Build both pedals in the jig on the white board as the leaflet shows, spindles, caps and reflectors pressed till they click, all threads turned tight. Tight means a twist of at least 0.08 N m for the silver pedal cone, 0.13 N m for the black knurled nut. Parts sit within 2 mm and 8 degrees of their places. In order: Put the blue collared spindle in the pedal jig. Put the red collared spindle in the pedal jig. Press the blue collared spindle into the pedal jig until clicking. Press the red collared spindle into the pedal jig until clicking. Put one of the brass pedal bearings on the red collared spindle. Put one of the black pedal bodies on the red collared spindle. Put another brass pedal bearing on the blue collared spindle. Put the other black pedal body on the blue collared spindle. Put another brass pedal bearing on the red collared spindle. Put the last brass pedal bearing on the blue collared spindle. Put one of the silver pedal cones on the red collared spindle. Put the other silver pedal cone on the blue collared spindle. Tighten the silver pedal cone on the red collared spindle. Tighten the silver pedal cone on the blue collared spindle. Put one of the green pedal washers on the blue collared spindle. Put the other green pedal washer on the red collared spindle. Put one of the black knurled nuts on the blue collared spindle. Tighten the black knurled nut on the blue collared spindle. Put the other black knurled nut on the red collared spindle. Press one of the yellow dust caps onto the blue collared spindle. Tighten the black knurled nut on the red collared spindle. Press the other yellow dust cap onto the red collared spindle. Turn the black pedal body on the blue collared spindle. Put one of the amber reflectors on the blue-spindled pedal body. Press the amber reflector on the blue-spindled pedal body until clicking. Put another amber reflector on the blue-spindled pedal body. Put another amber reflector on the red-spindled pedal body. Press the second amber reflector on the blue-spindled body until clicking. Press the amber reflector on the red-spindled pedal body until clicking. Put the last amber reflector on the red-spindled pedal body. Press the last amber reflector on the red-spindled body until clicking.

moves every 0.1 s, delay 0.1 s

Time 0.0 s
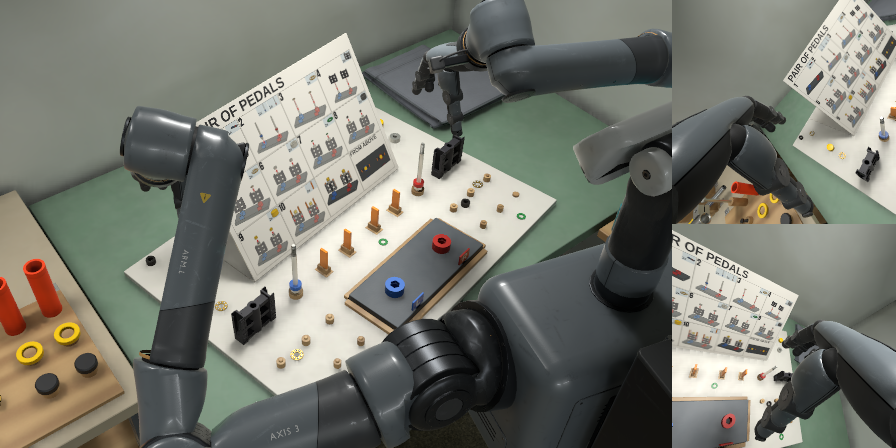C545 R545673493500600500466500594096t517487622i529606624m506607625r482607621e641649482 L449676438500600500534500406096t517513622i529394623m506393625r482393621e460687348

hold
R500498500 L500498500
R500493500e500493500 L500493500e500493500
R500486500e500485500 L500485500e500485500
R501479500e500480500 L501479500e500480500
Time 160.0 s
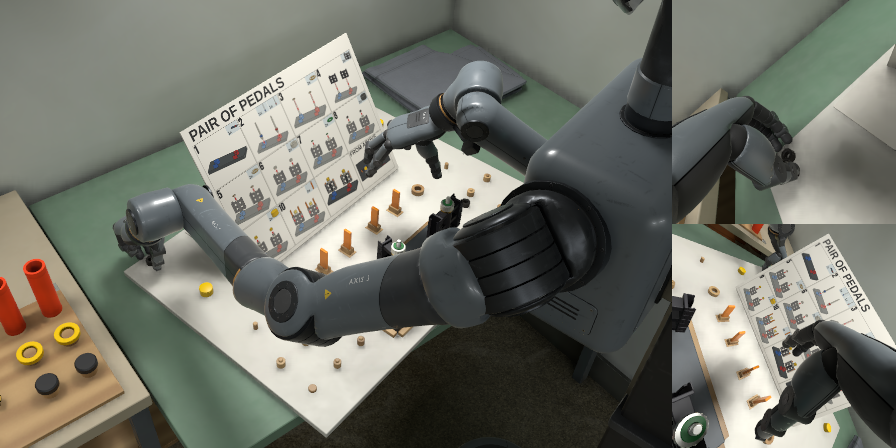C545 R535718507501599516401499514096t517487622i529606623m506607625r487540567e630715474 L420752487500600501563500422026t517475624i525432625m506433624r487460567e494687403

hold
L500501500
hold
Lt500496500i500505500m500503500
Lt500495500i499506500m500505500
Lt500495500i499507499
Lt500495500i499508499m500505500
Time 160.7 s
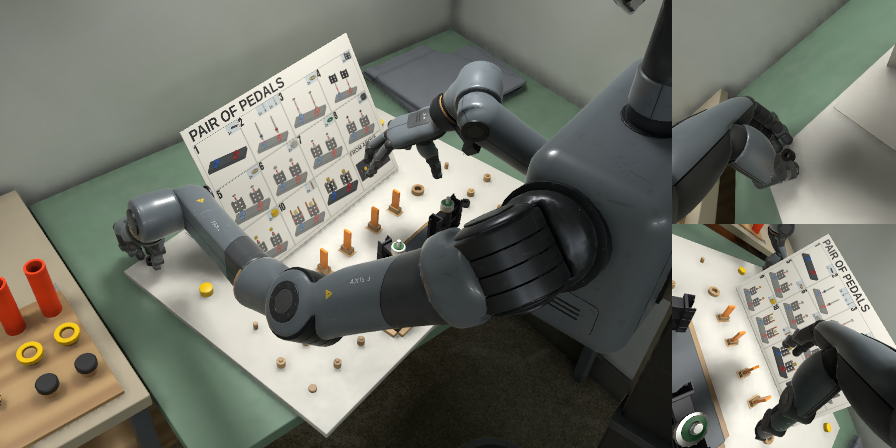C545 R535718507501599516401499514096t517487622i529606623m506607625r487540567e630715474 L420752487500600501563501422021t517472624i525433625m506435624r487460567e494687403

Lt500496500i499507499m500505500
Lt500495500i500505500m500505500
Lt500499500i500500501m500501500
Lt500495498i500501499m500501499r500500499
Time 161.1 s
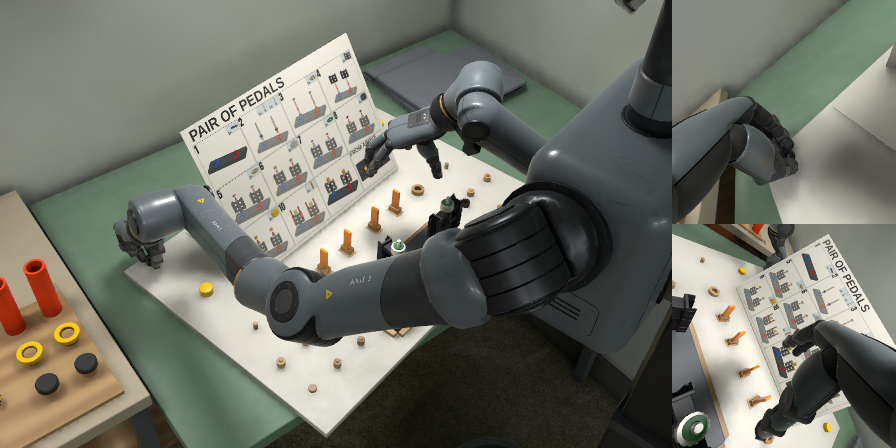C545 R535718507501599516401499514096t517487622i529606623m506607625r487540567e630715474 L420752487500600501563500422011t517469624i525441625m506440625r487460567e494687403

Lt501491497i500503498m500503498r500500497
hold
L499500500i500504499r500500497
L499497501r500500497
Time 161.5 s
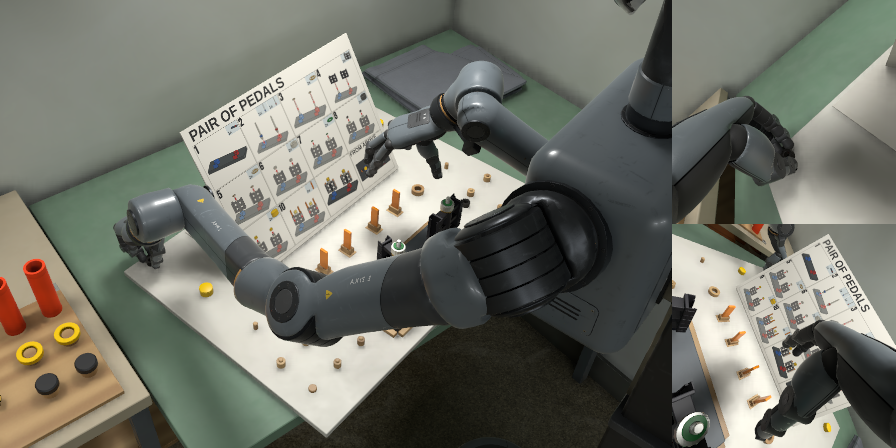C545 R535718507501599516401499514096t517487622i529606623m506607625r487540567e630715474 L420752487500600500563500422010t517468623i525441624m506440624r487460564e494687403

L499492501t500492498r500500497
L500485500r500500497
L501480500
L501475500m500504499r500499497
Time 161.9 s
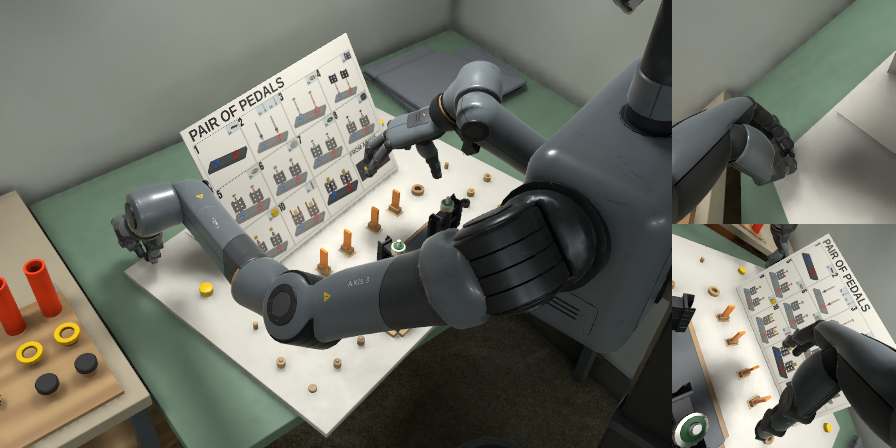C545 R535718507501599516401499514096t517487622i529606623m506607625r487540567e630715474 L420747487500600500563500422010t516467623i525441624m506440624r487459560e494687402

L500475500
L500486500
L500496500t501493498r500499499
hold
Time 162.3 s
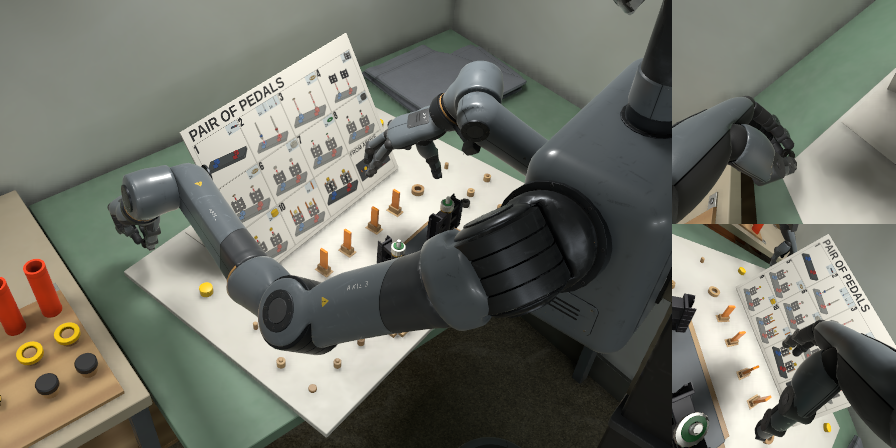C545 R535718507501599516401499514096t517487622i529606623m506607625r487540567e630715474 L420740487500600500563500422010t516467623i525441624m506440625r487458557e492686399

hold
hold
B497500500
B486500500
B471500500
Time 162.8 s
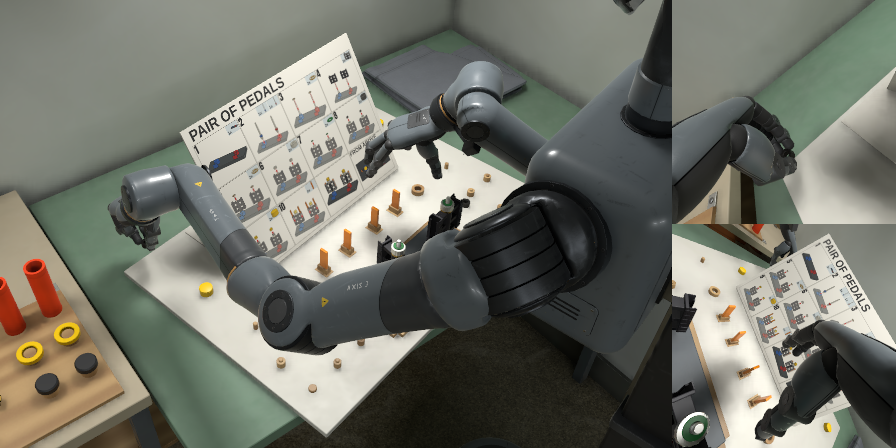C545 R535718507501599516401499514096t517487622i529606623m506607625r487540567e630715474 L420740486500600500563500422010t516467623i525441624m506440625r487458557e492686399

B459500499
B455500499
B459500499
B473500500
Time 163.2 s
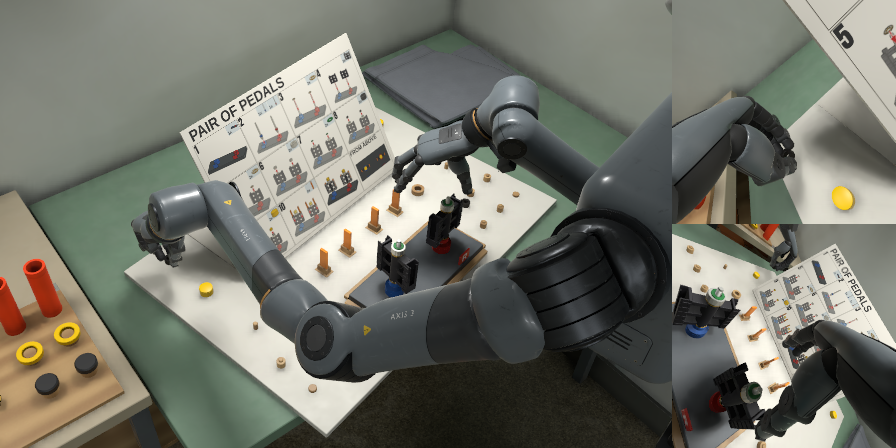C545 R549717495501599516401498514096t517487622i529606623m506607625r487540567e642715464 L434739475500600501563501422010t516467623i525441624m506440625r487458557e504686389

hold
hold
Lt502493499m500505498r500499499
hold
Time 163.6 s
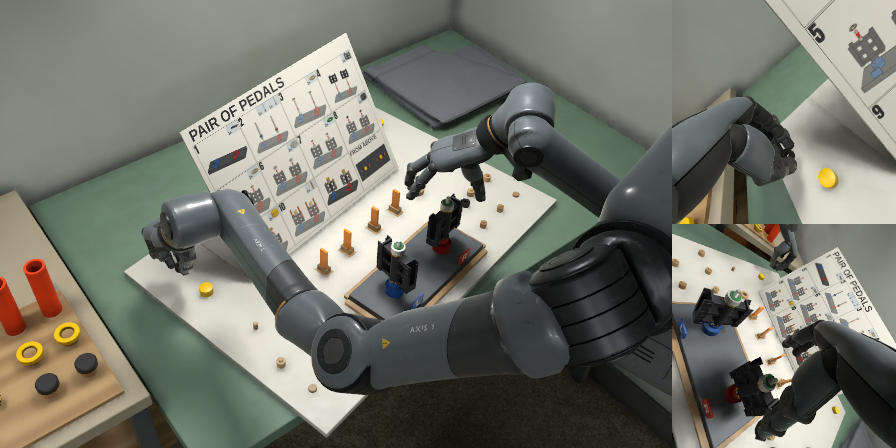C545 R551718493501599516401499514096t517487622i529606623m506607625r487540567e647715459 L436740472500600500563500422010t516467623i525441624m506440625r487458557e509686384

hold
hold
hold
hold
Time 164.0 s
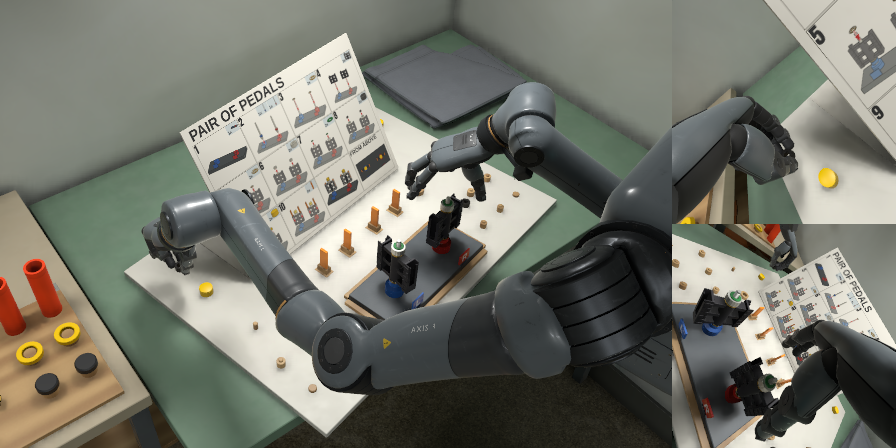C545 R552717492501599516401499514096t517487622i529606623m506607625r487540567e647715460 L437739472500600501563501422010t517468624i525441624m506441625r486457556e509686384

hold
hold
hold
R504505508499505500500t500505501i500496501m500499499 L516494499500498500500
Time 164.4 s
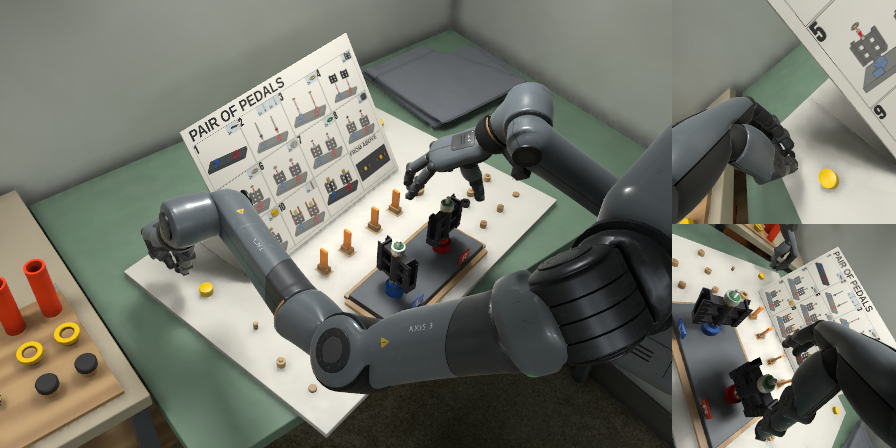C545 R552718492501599516401499514096t517487622i529606623m506607625r487540567e647715460 L437740472500600500563500422010t517468624i525441624m506441625r486457556e509686384

R508511516498510501500t500514502i499489501m500494499 L531490499500496500500
R510514519497513501500t500518502i498484501m500488500 L542487498500494500500
R511514519497513501500t500515501i499487500m500487500e510499497 L547485497500493500500
R511514519498513501500t500513500i499488500m500487500e511498500 L550485497500493500500
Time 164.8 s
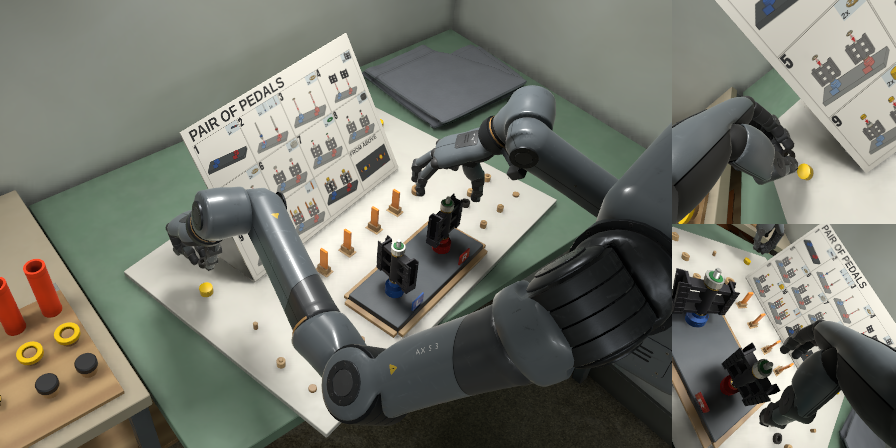C545 R555722498502599512404499529076t517502624i528592625m506598624r487540567e649715457 L450735471500600501568501426010t517468624i525441624m506441625r486457556e513692377

R511514520498513501500t500514500i499487500m500488500e512498501 L550485498500493499500
R510514520498513501500t500516500i499487500m500488500e508499499 L549485498499493499500
R510514520498513501500t500513500i499488500m500488500 L549485498499493499500
R510514519497513501500t500508500i499490500m500488500 L550485498500493499500
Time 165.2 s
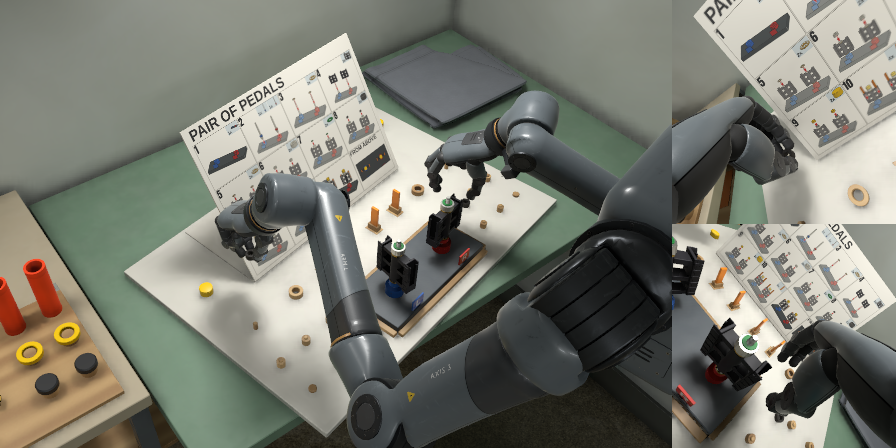C545 R560728507503600508412498547043t517520624i526577625m506582624r487540567e654715457 L471728469500600501575501434010t517468624i525441624m506441625r486457556e520700370

R510514520497513501500t500501500i500495500m500488500 L550485498500493499500
R510514520498513501500t500502500i500497500m500495500e505499500 L550485498499493500500
R510514519498513501500t500499500i500499500e509497507 L550485498499493500500
R511514520498513501500t500504499i500497500m500499500r500500499e506498504 L550485498499493499500t500492497i500503499m500503498
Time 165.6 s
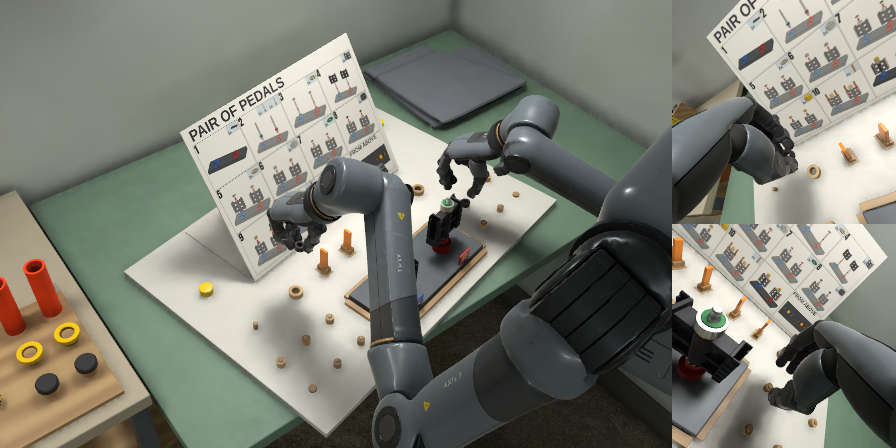C545 R564735515502600504423499563029t517524624i526569625m506570624r487540567e654715455 L492721468500600502582501443010t517468624i525441624m506441625r486457556e528705369

R510514520498513501500t500501500i500499500m500498500r500500501 L550484498499493499500
R508512516498511501500t500503500i500499500m500499500r500500499 L550485498499494499500
R506509512498508501500t500499500i500501500m500499500r500500501 L549485497499494499500
R504505507499505501500m500499500 L547486498499493500500
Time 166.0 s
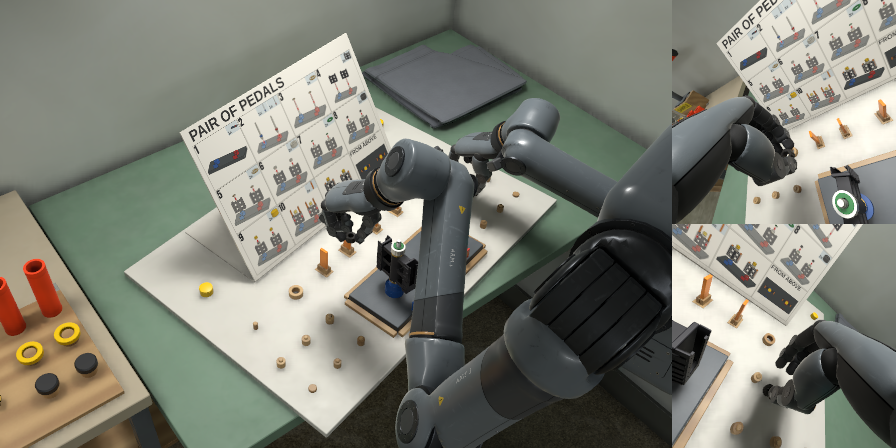C545 R568740523501600500435501576025t517526624i525568625m506569624r487540566e655714456 L513715466501600502587500451010t517467623i525441624m506440624r486457556e535709373

R502501503500502500500t500499500 L543488499500493500500
L532497499500494500500
L519507499499495499500
R499500499 L508508499499496499500
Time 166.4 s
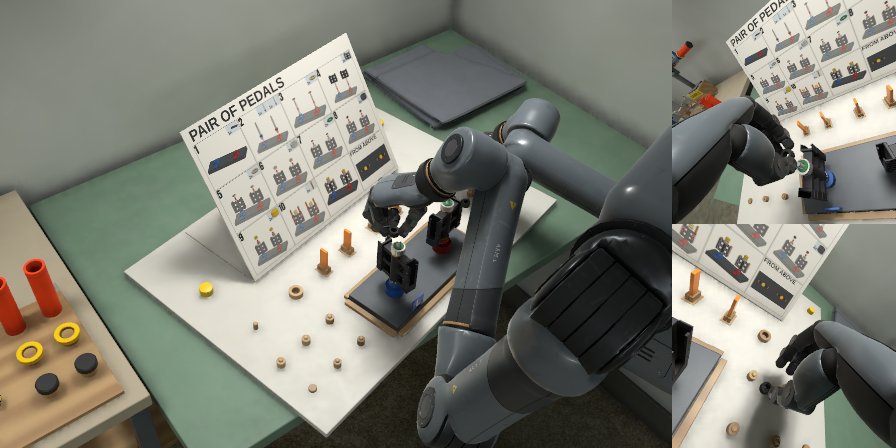C545 R569741524501600499437501578026t517525623i525568625m506568624r487540567e654714455 L529711465500600502592501460010t517467623i525441624m506440624r486457556e542711378

Le499500501
hold
hold
R501508500 L501500501500501500500
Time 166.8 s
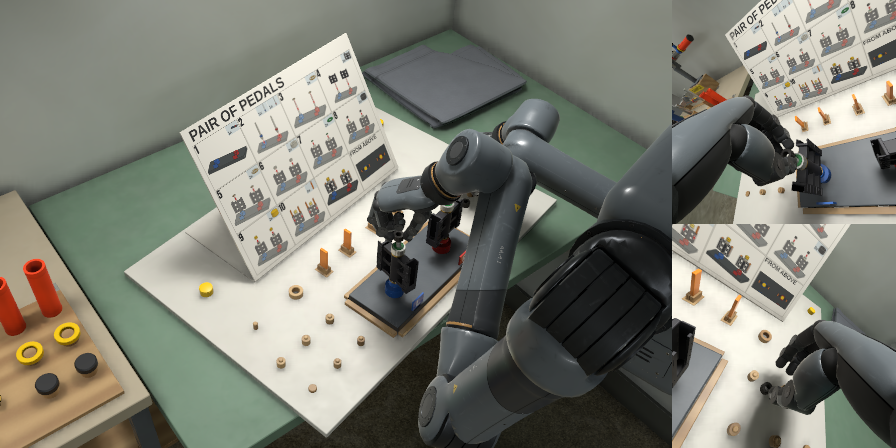C545 R569741524501600499437501578026t517525623i525568625m506568624r487540567e654715455 L530713465501600502593500463010t517467623i525441624m506440624r486457556e543711378

R502516500 L502500501
R502520499 L502502500
R501519499 L501503500
R500516500 L500505500
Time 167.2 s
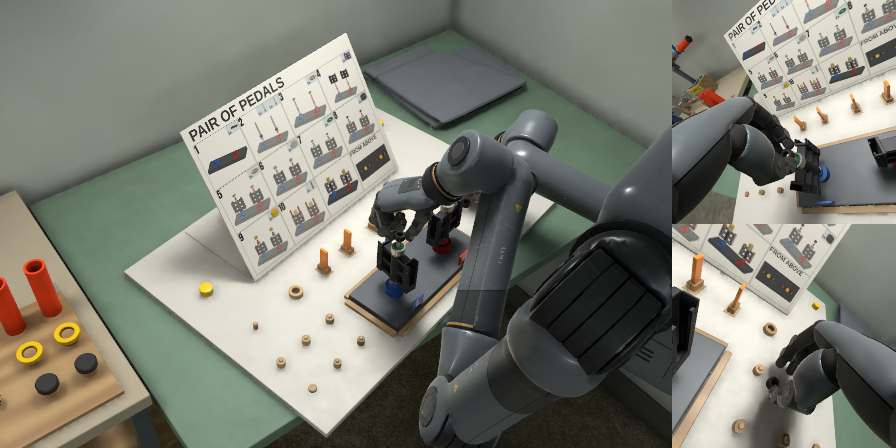C545 R569748524501600499437501578026t517525623i525568625m506568624r487540567e656714454 L531713465501600502593500462010t517467623i525441624m506440624r486457556e543711378

R500511500 L500506499
R500506500 L500506499
R500502500 L500505500
L500503500
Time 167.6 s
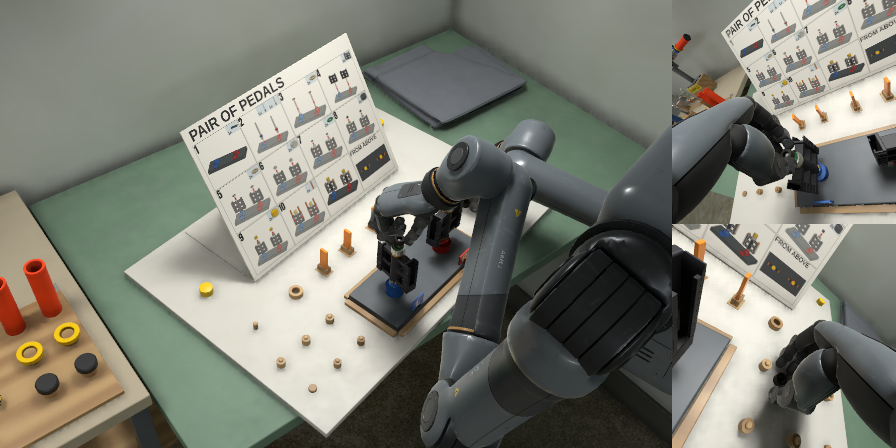C545 R569752524501600499437501578026t517525623i525568625m506568624r487540567e656714453 L531716465501600502593500462010t517467623i525441624m506440624r486457556e543712376

hold
Lt501494499i500504499m500505499
hold
Lt501495499i500503499m500504499
Lt500498499i500501499m500501499
Lt500500499i500499500m500499500
Lt500501499i500498500m500498499
Lt500502500i500498500m500498500
Lt500503500i500497500m500497500
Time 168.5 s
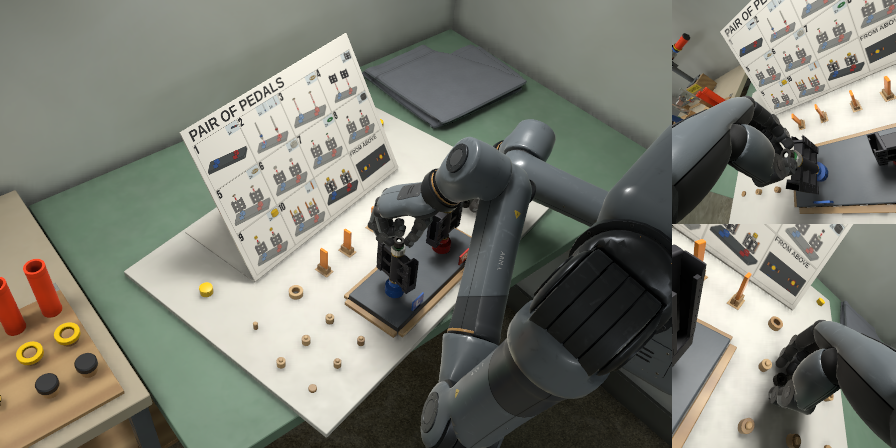C545 R569752524501600499437501578026t517525623i525568625m506568624r487540567e656714453 L531716465501600502593500462013t517468623i525439624m506438624r486457556e543712376

Li500497500m500497500
hold
Lt500501500i500497500m500498500r500502504
L499502500r500503506
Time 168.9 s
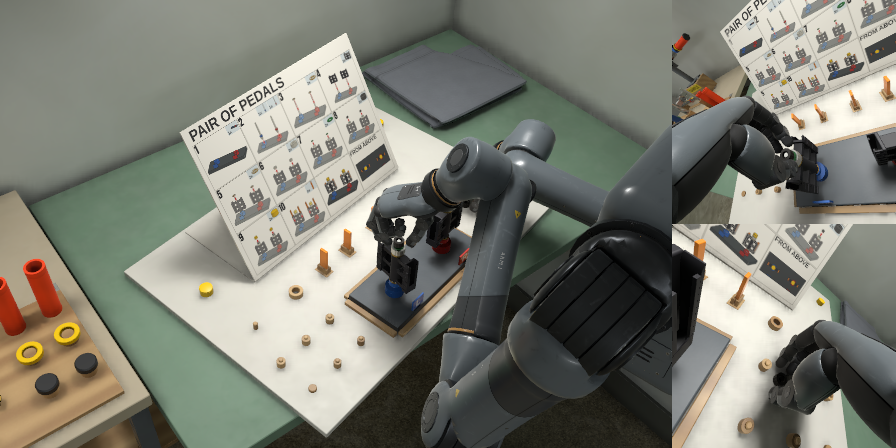C545 R569752524501600499437501578026t517525623i525568625m506568624r487540567e656714453 L531716465501600502593500462019t517471623i525436624m506435624r486457556e543712376

L497503499t500501501r500502507
L486503496r500501506
L479501492r500500504
L499500482500500501500
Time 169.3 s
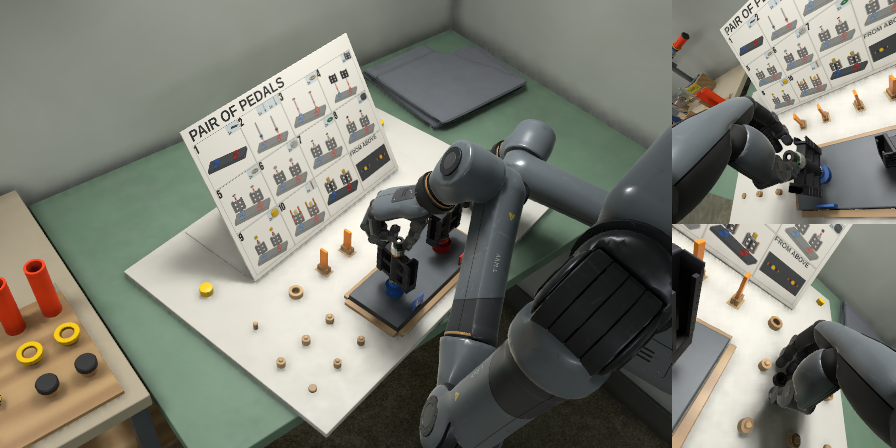C545 R570752524501600499437501578026t517525623i525568625m506568624r487540567e656714453 L527717464501600502592500462025t517476624i525434624m506434624r487460565e543712375

L523501478r500500501
L522500497e505502500
L509499521
L511500531
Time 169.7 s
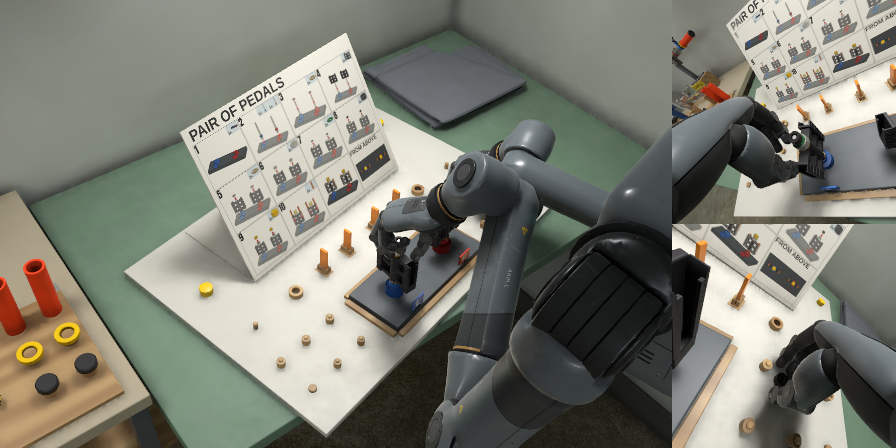C545 R569751523501600500437501578026t517525624i525568625m506568624r487540567e656715453 L532717459500600502593501463024t517472624i526430625m506434625r487460566e544713370

L518501529
L497500522i500503500
L473499512m500508498
L477499495m500503499
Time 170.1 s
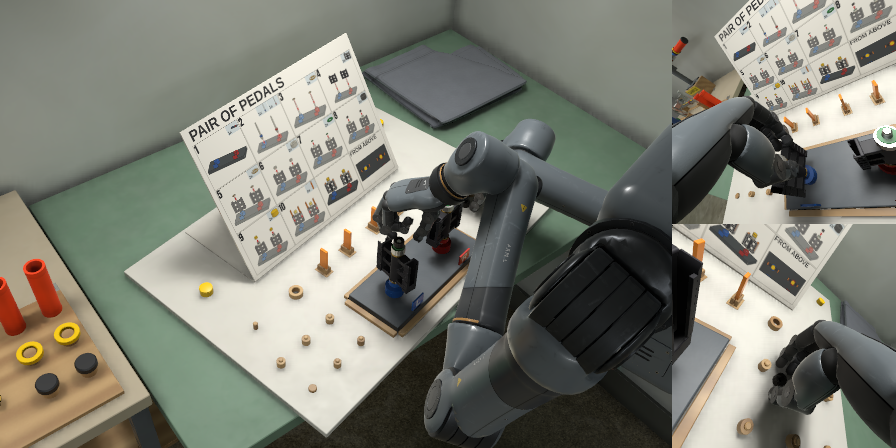C545 R570752524501600499437501578027t517525624i525568625m506568624r487540567e656715453 L532717470500600501593501462022t517472624i525434625m506433625r487460566e545712380

L494500480i500499500
L493499480m500499500r500500501
L486499482t496501500e493499483
R499500499 L501500478t495496499e499501481
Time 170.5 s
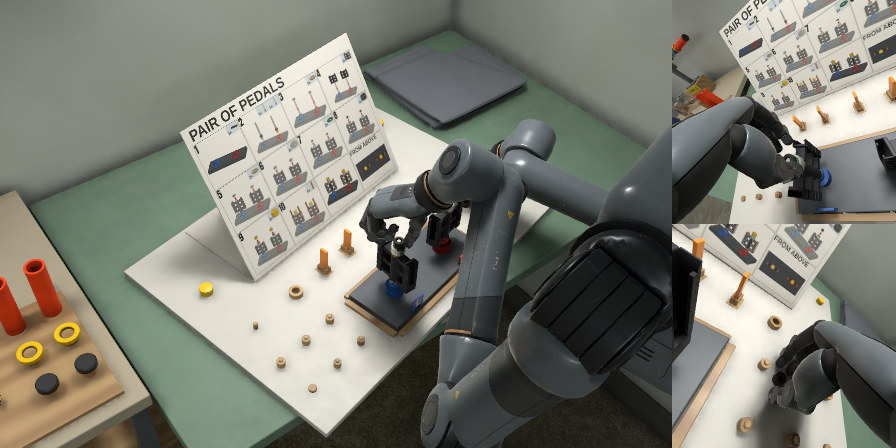C545 R570752524501600499437501578027t517525624i525568625m506568624r487540567e656715453 L527717465500600502592500462028t520478625i525434625m506434624r487460567e543712375

R497500499501500500500 L522501476t497492498e509504481
L520501497t500497499
L508499522
R502501502 L512500532i500501500
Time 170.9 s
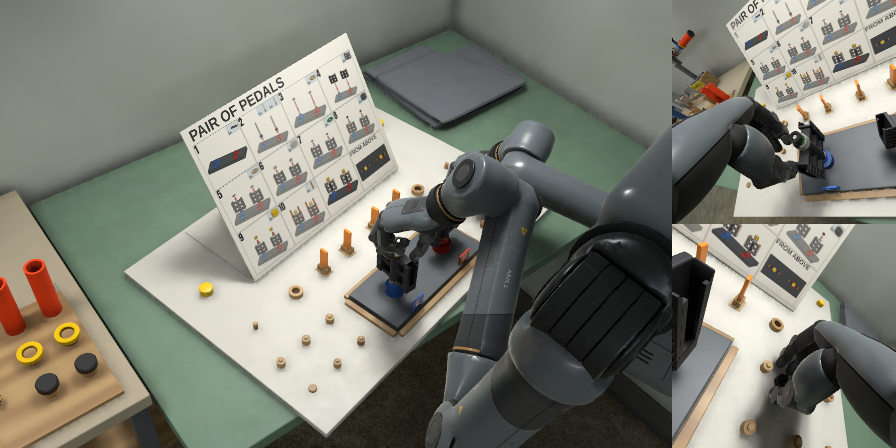C545 R569751523500600500437500578027t517525624i525568625m506568624r487540567e656714453 L531717459500600502593501463022t516472623i525432625m506434624r487460567e544713370

L519501530
L497500521
R502500500 L472499512m500508498
Rt500501500 L477499495m500503500
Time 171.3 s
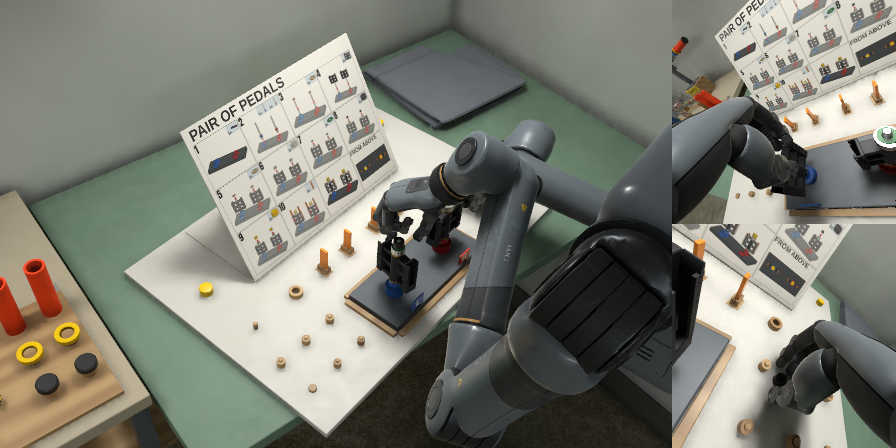C545 R570752524500600500437500578027t517525624i525568625m506568624r487540567e656714453 L532717470500600501593501462022t516472623i525434625m506433625r487460567e545712380

R498500499 L494500480m500501500e497502482
L493500479m500499500e496502480
L486500483e495500483
R499500499 L501500479e502502482
